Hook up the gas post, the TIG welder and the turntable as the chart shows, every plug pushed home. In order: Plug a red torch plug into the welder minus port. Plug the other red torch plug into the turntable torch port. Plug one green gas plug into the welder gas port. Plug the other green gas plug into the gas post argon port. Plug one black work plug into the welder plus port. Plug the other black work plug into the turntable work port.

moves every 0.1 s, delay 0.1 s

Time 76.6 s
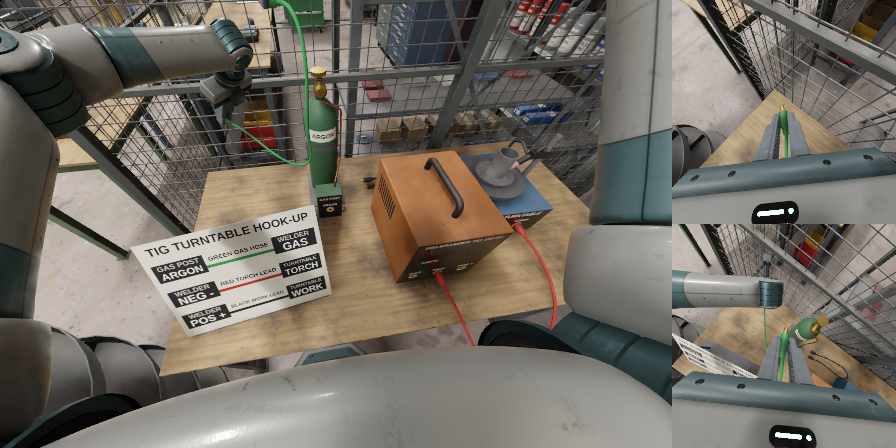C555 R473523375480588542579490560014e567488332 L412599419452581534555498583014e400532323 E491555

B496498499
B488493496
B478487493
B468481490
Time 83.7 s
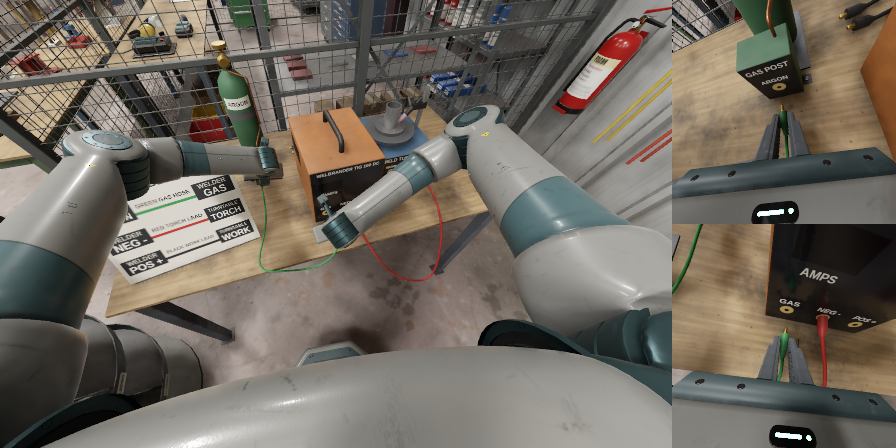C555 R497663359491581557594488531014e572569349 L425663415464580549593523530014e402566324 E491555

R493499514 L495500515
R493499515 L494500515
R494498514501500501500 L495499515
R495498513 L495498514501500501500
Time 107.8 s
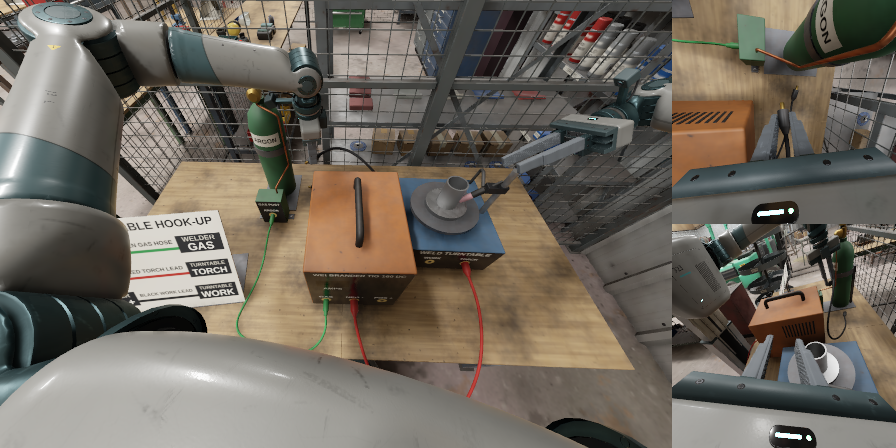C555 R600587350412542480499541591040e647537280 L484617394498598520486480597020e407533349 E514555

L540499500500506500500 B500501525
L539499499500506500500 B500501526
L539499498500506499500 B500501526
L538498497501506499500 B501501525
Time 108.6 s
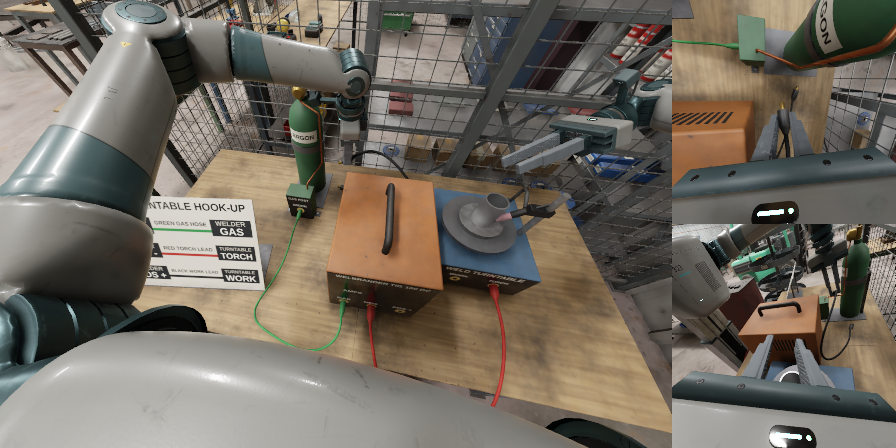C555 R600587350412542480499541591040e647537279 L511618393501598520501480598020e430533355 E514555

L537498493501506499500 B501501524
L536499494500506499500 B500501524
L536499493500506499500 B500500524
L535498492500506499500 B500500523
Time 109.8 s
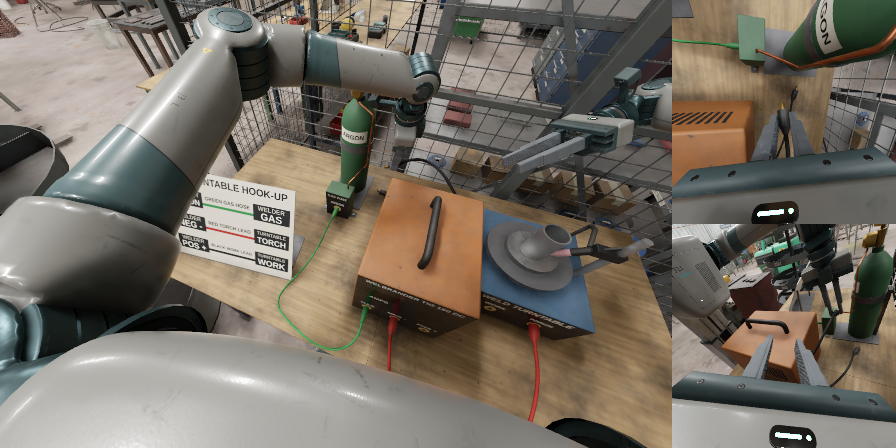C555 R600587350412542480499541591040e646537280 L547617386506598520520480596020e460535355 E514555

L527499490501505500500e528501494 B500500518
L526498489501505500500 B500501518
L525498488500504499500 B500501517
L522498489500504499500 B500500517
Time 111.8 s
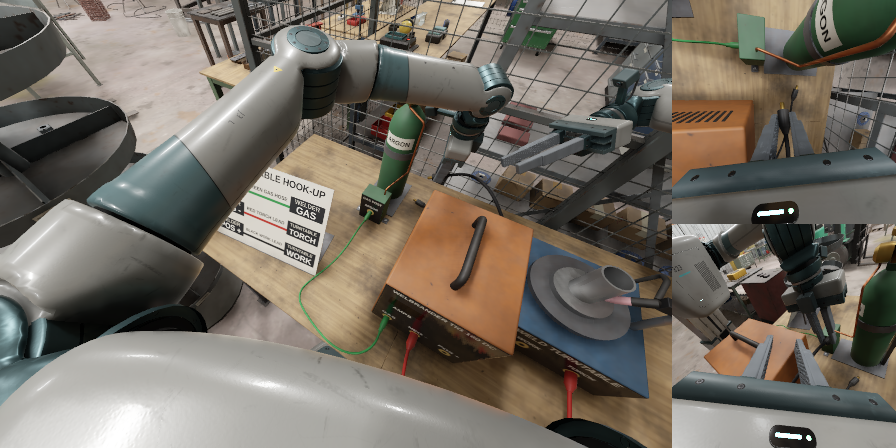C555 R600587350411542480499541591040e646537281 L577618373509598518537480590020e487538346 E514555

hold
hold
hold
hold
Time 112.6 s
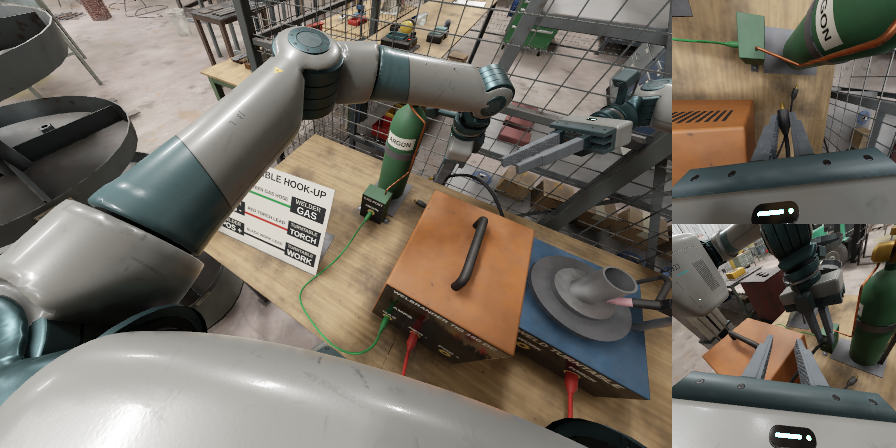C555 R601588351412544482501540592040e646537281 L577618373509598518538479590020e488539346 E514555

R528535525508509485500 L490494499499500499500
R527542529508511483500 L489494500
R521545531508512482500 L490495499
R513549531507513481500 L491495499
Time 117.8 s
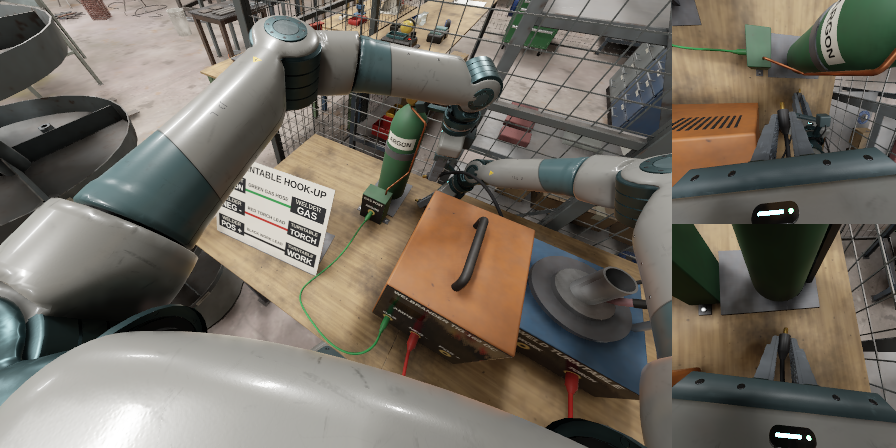C555 R585671393471590533574500568020e623562304 L572615371511598517539480590020e480536348 E514555

R527452490499502498500e523473482 L498465507503516504500
R535449489499503498500 L497461509503517504500
R539449488498504498500 L498463508503517504500e504482495
R542449488498505498500 L498465508503516503500e503482495
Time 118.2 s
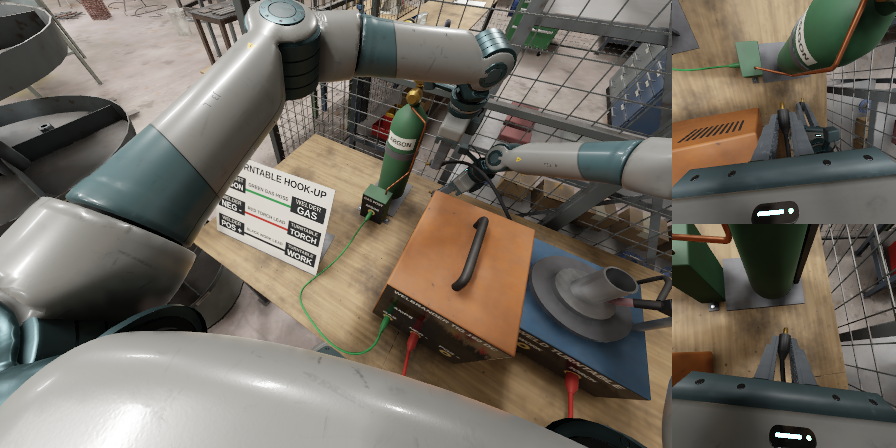C555 R595656391473591533575498566020e631551299 L571604374510598518554479581020e480532348 E514555

R543449488498505497500e522479476 L497467508503515503500
R544449488498506497500e521481475 L497469507503514502500
R544449488499506497500 L497470507503514502500
R545449488499507497500 L497471507503514502500
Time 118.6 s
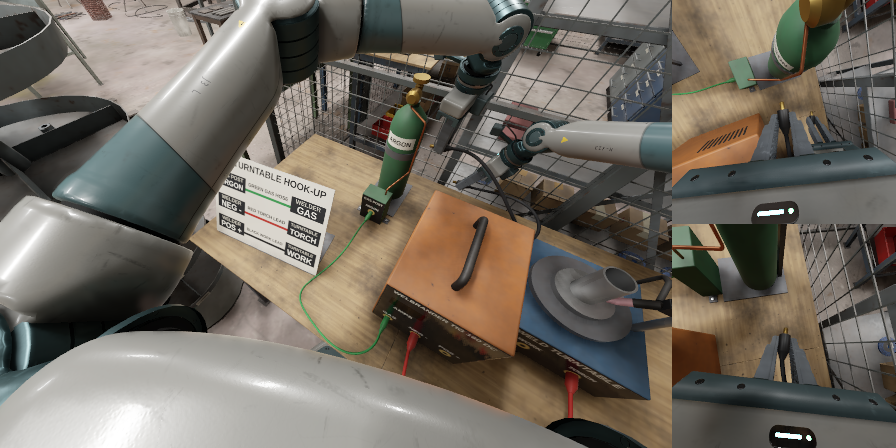C555 R610639387478592533579497561020e639541290 L571594377510597520569479570020e480525346 E514555

R544450487499508496500 L496471507503513502500
R543450486498508496500 L496471507503513502500
R543449486498509496500 L496471507503513502500
R543448486498510497500e511487478 L496471507503514502500
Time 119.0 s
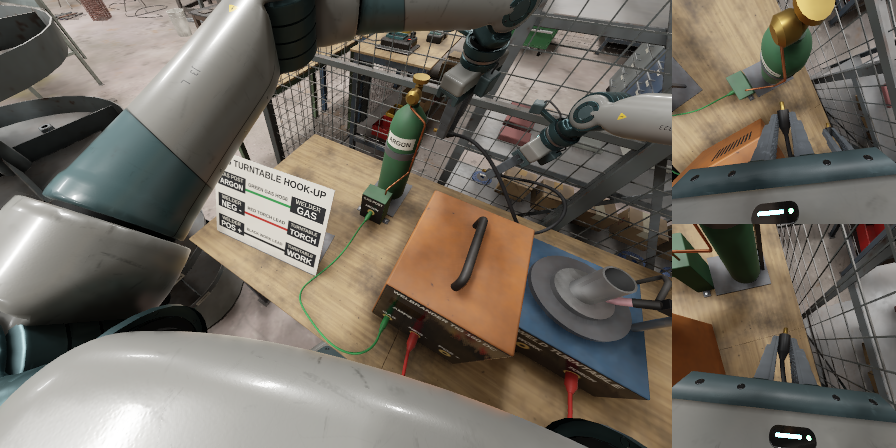C555 R625623383484593533584495554020e645533281 L570584380510597522579479557020e480521346 E514555

R543448485499511497500e510486479 L496471507504514501500
R543448484499511496500 L496470508504514501500
R541447484499512496500 L495469508505514501500
R540447483499513495500 L494468509505515502500
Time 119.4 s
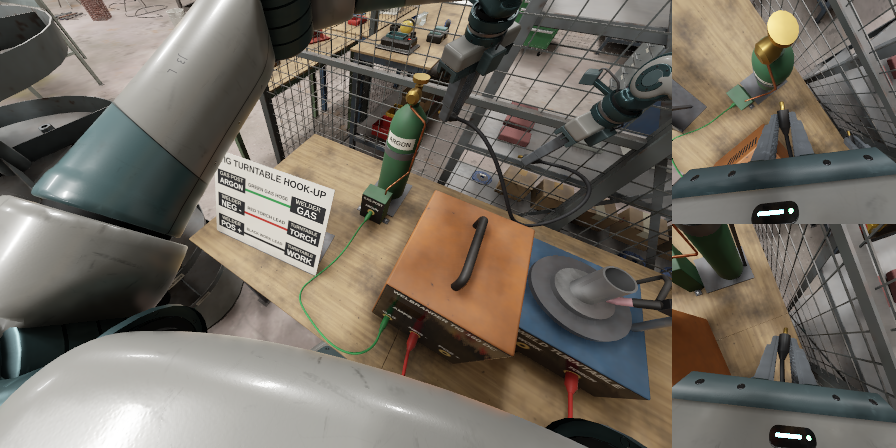C555 R640605379492594534590492543020e649526272 L570575383512596525588478542020e478517345 E514555

R539446482499515495500 L494466509505516502500
R539446480499517495500e502484486 L494465509506516501500e497485496
R538446479498518495500e500484489 L494464509506517501500
R536446478498519495500 L493463508507517501500
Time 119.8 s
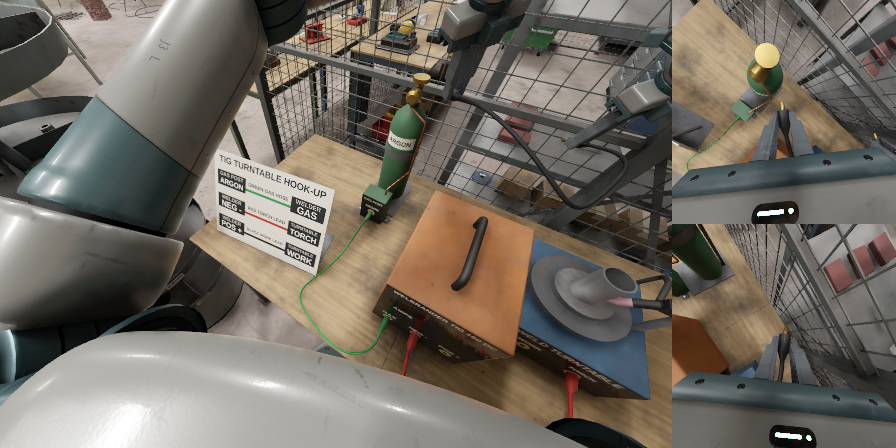C555 R654587373503594533596488526020e651519265 L568564387515595528594478524020e477512344 E514555

R534447477497520494500 L491461508508517500500
R531449477497521494500 L490461507508517500500
R527454478497520494500 L490462505507517499500
R523460480497519495500e493487504 L491466503506515499500
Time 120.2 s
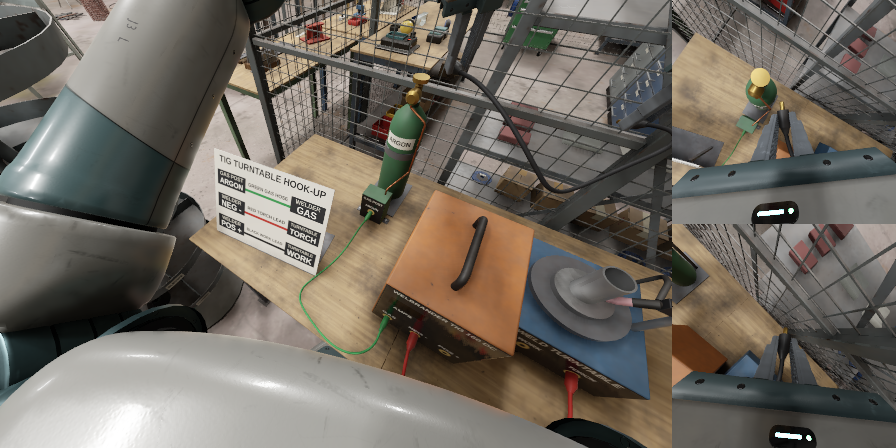C555 R666570366516595528598483503020e650512261 L566551390521592533597477503020e472506343 E514555

R518471484497514496500e495495506 L493474501504511499500
L496485499
L498493499501503500500
R500498498499501499500 L498498499
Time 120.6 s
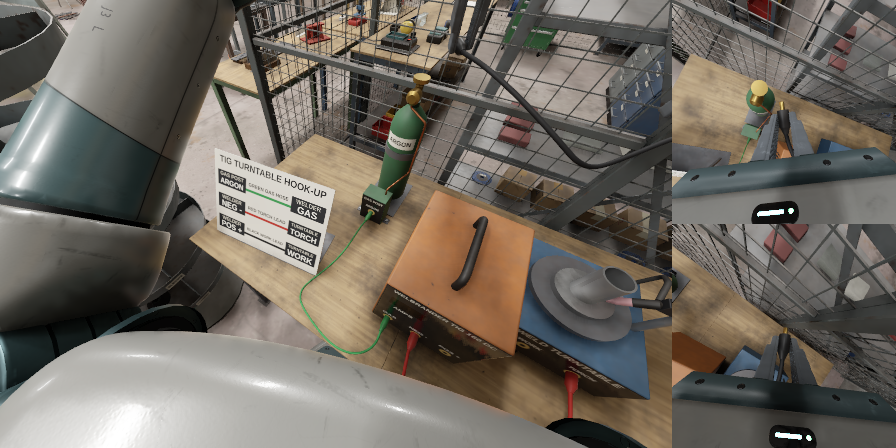C555 R672562361523595523597479489020e649508261 L565543390526590535597476490020e468503343 E514555

hold
hold
hold
hold
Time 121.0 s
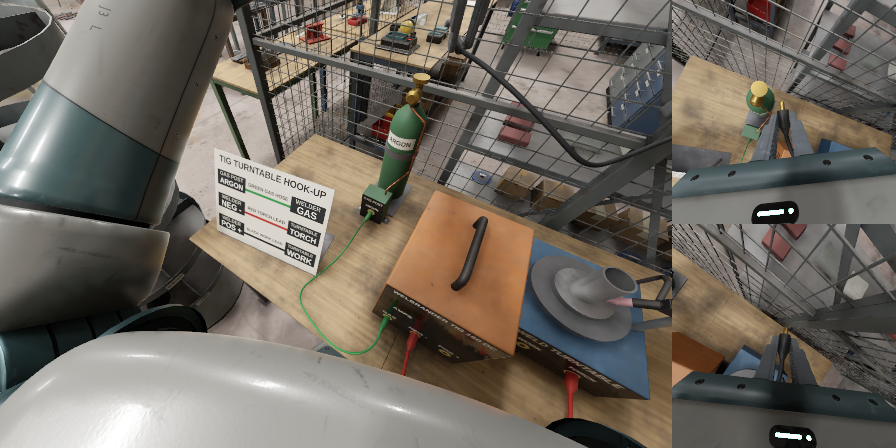C555 R672561361524595522597478488020e648508261 L564543390526590535597477489020e467503343 E514555

hold
hold
hold
hold
B497499500
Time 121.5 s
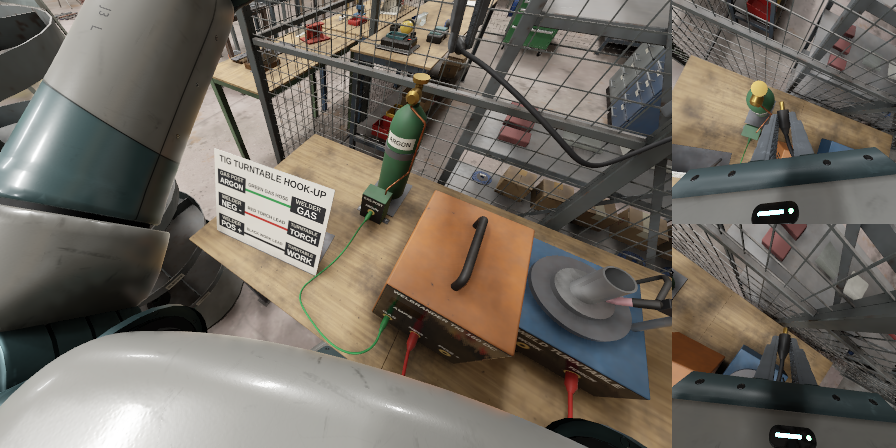C555 R672562361524595522597478488020e648508261 L564543390526590535597477489020e467503343 E514555

B491496500
B485493500
B479490499
B472487498
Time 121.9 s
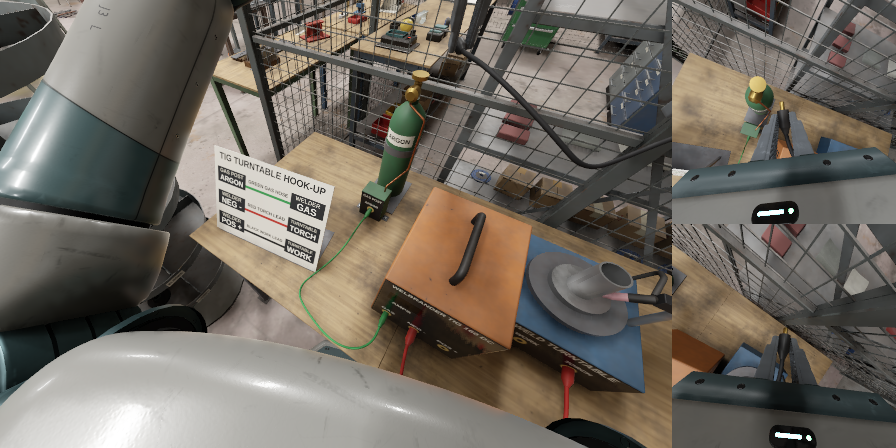C555 R673562360524595521597478488020e649508261 L564543390526590534597476489020e467503343 E514555

B466484498
B462482499
B457480499
B452478498
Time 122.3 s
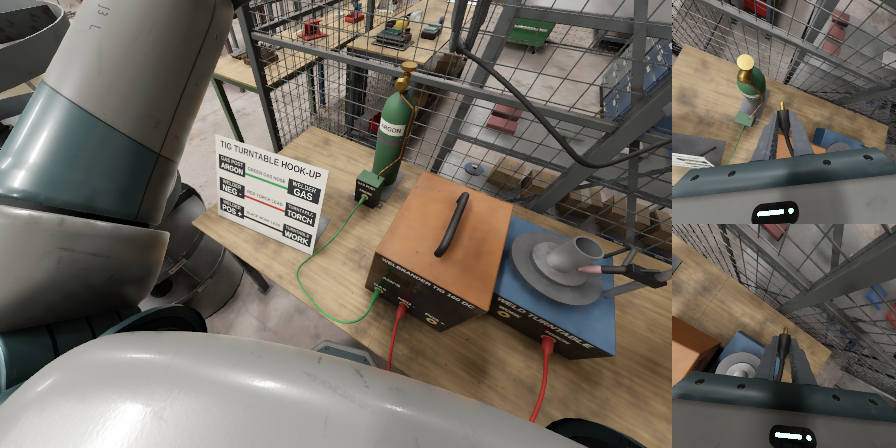C555 R673561360524595522597478488020e648508263 L564543390526590535597477489020e467503345 E514555

B448476498
B444474498
B441472497
B438471497
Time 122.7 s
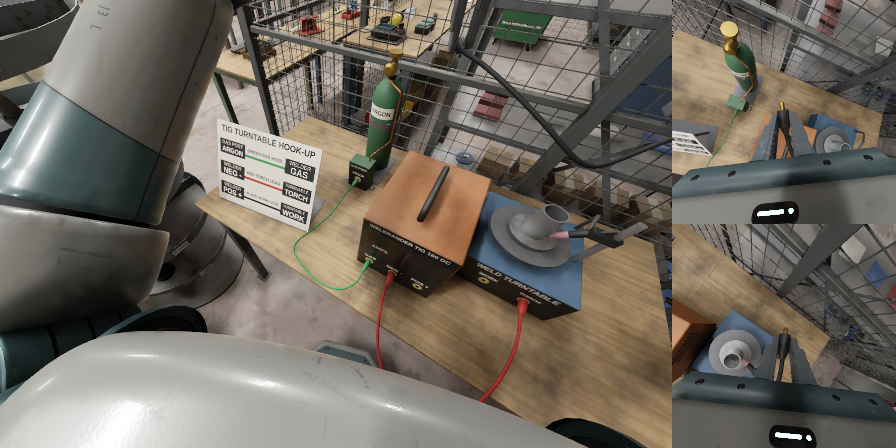C555 R673561360524595522597478488020e648508264 L564543390526590535597476489020e466503346 E514555

B436470497
B435470497
B434470497
B434469498
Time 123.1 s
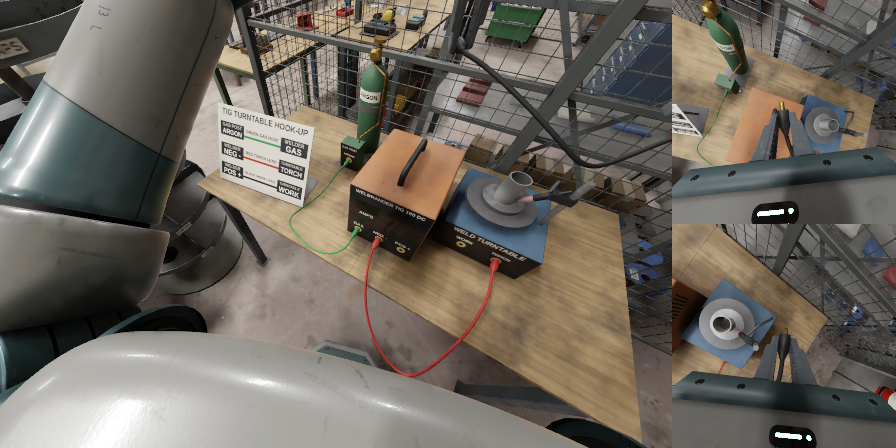C555 R672562361524595522597478488020e648508265 L564543390526590535597477489020e466503347 E514555

B434469498
B435470497
B437471497
B440471497
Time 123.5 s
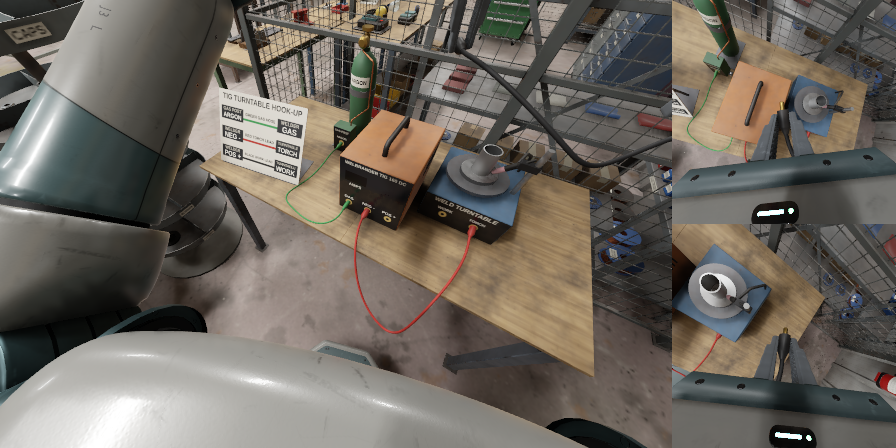C555 R672561361524595522597478488020e648508265 L564543390526590535597477489020e466503347 E514555

B442473498
B445475498
B449476498
B453478498
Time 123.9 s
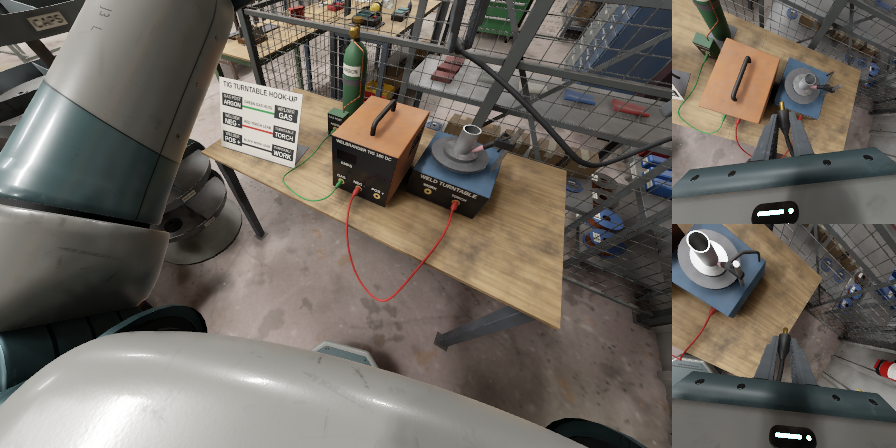C555 R672562361524595522597478488020e647508265 L564543391526590535597477489020e466503346 E514555

B458481498
B463483498
B469485499
B474488499
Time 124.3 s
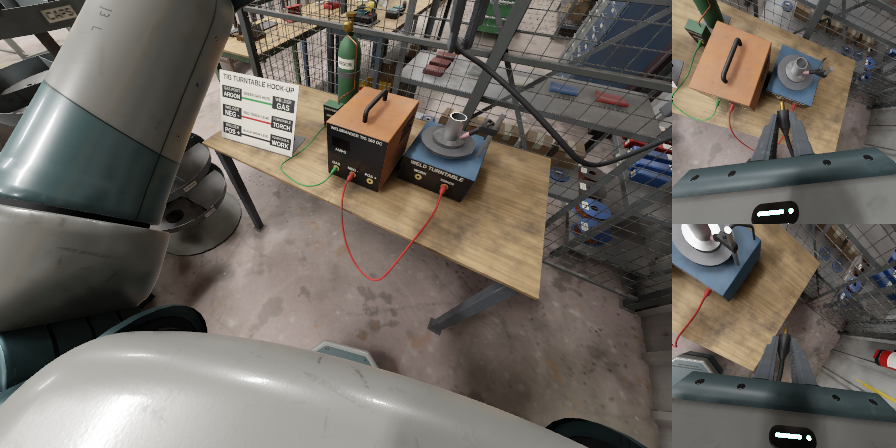C555 R672561361524595522597478488020e648508264 L564543391526590535597477489020e467503346 E514555

B481491499
B487494499
B493497500
hold
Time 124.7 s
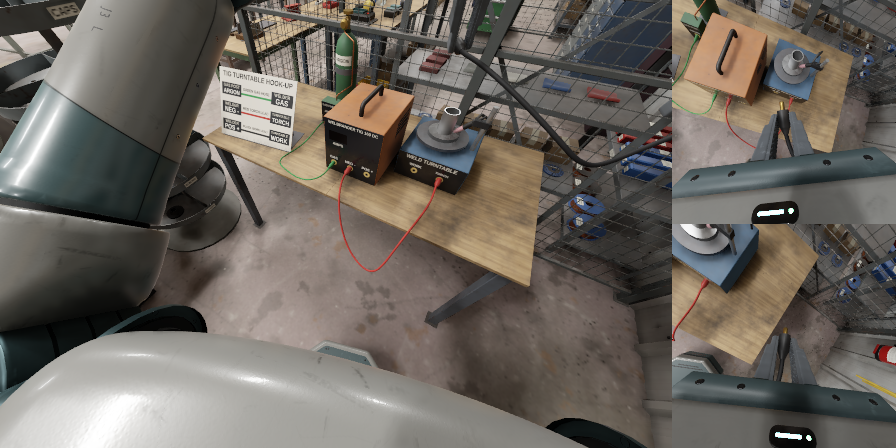C555 R672562361524595522597478488020e648508263 L564543391526590535597477489020e467503344 E514555

hold
hold
hold
hold
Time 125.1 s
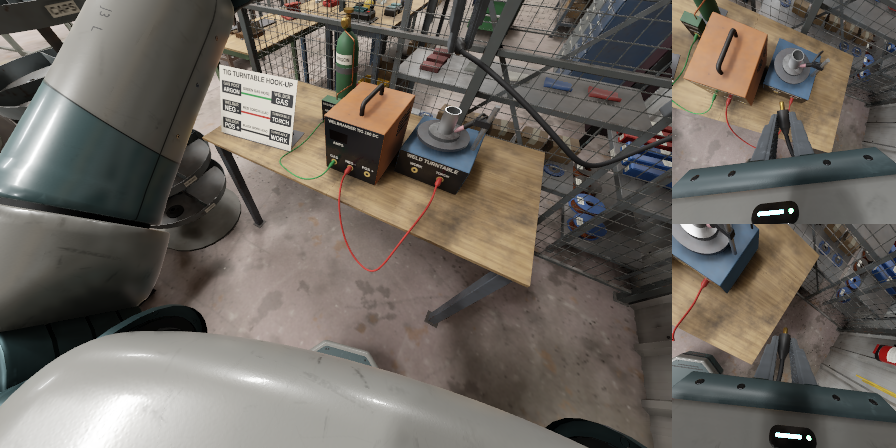C555 R672562361524595522597478488020e648508261 L564543391526590535597476489020e467503342 E514555

hold
hold
hold
hold
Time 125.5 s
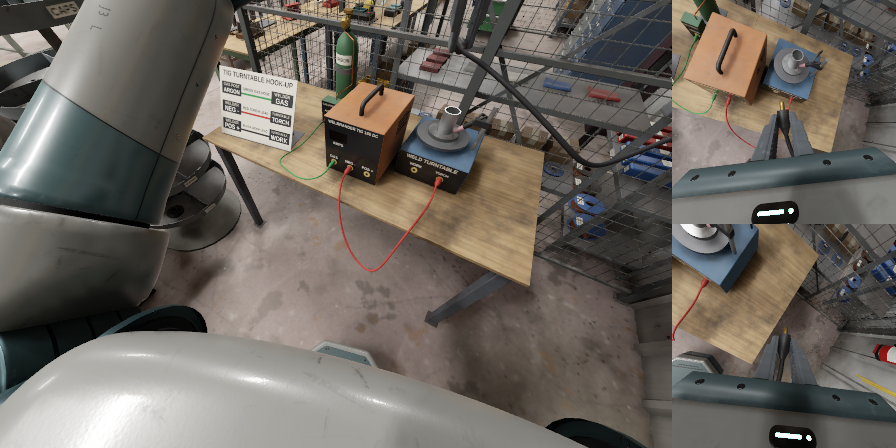C555 R672561361524595522597478488020e648508261 L564543390526590535597477489020e467503343 E514555

R490507502501500501500 L494509501500501502500
R482516506502501502500 L490520502500503504500
R470529511503502503500 L484535505501504506500
R461538517503502505500 L480545508501505507500
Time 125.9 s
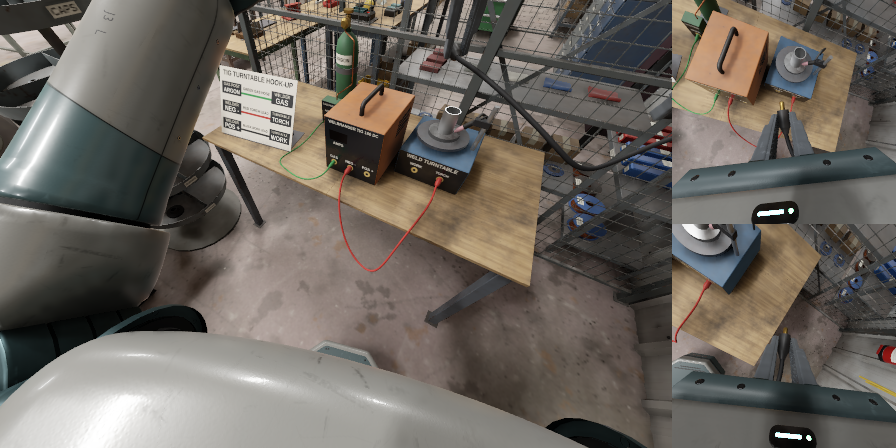C555 R669565362523595523597479487020e649509261 L563547391524591534597479488020e467504344 E514555

R454544520503502506500 L478552509501506509500e492525512
R452546522504503506500 L476555510501506509500e494525512
R451546521505503506500 L477555509501506510500e496524510
R452546521505503507500 L477555508501506510500e496525509
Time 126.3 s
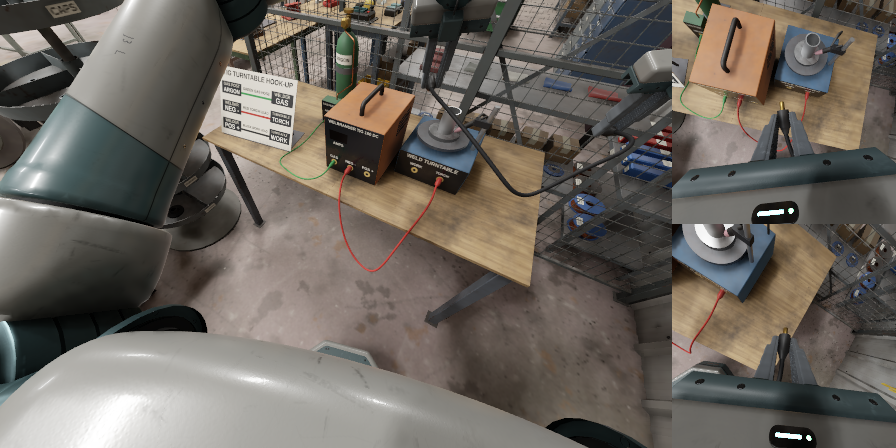C555 R655580369519595526597485483020e649513265 L556565394517592535598489481020e463512347 E514555

R452545521505503507500 L478554508501506510500e498527509
R452545523505504507500 L478554509501506509500e498527509
R451545524506504507500 L478555509502506509500e498527508
R450545525507505507500 L478555509502505509500e499527507
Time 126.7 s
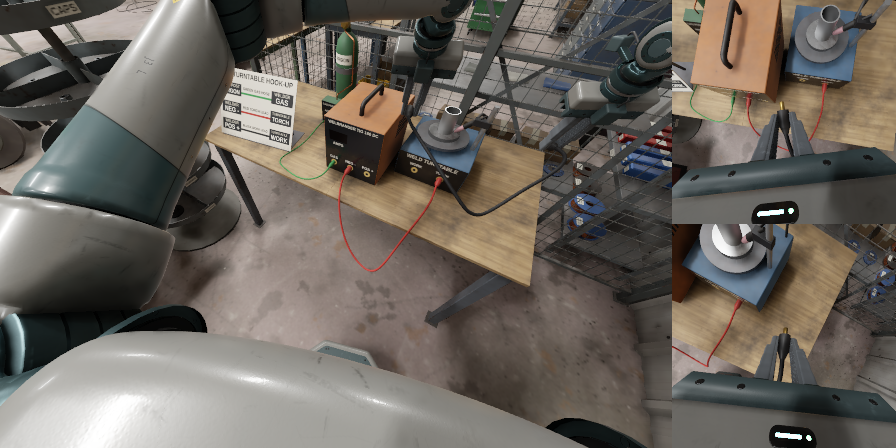C555 R639596377513594530597494478020e647519272 L549584398509593535597501474020e461520351 E514555

R451544526507505507500 L478555509502505509500e500527506
R452543526508505507500 L479554509502506509500
R452542528509505508500 L480554509503506509500
R452542528510506508500e483524530 L480554508503506509500
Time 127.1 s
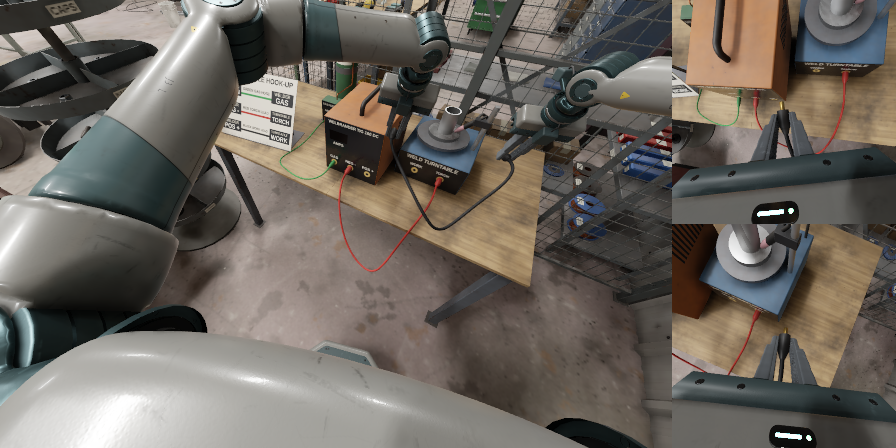C555 R623612386507593537596504472020e643525281 L543603401501593537594512468020e460528353 E514555

R453542529510507508500 L481554509504506509500
R453542530511507507500 L481554509504506508500
R453542531512507507500 L481555509504506508500
R454542531513508507500 L481554508504505508500e508530501
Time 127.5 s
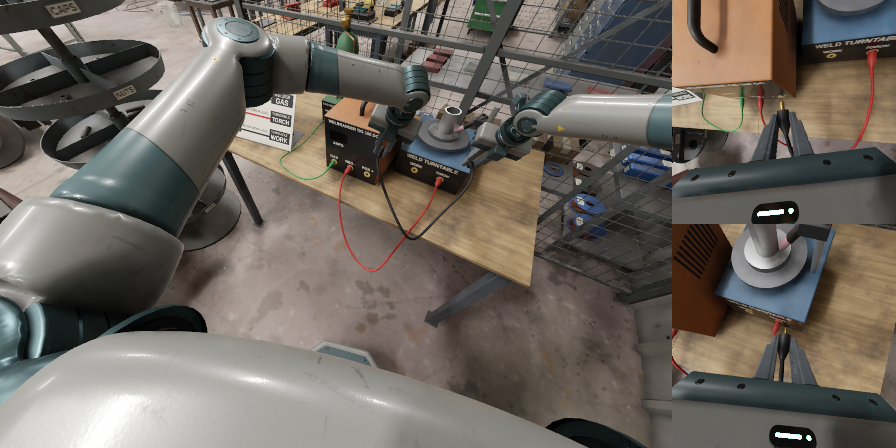C555 R608627397503588547593516465020e638533290 L537622405494591541590523463020e460538354 E514555

R455542530514509508500 L482553508504505508500
R457543530514510508500 L483552508504506508500
R458544529514510508500 L484552508504506508500
R459545529515510507500e471563521 L484551507504506508500
